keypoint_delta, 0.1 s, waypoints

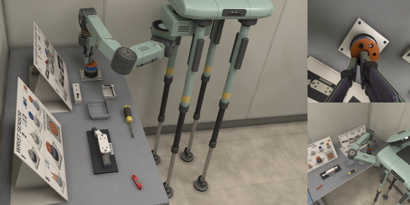R -236 975 1661, 0 100 0, 77 0 -64, 5. Base. Camera 1075, 7 59 81, 99 -11 0

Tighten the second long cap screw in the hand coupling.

R501501500503500509496500491 B500500500
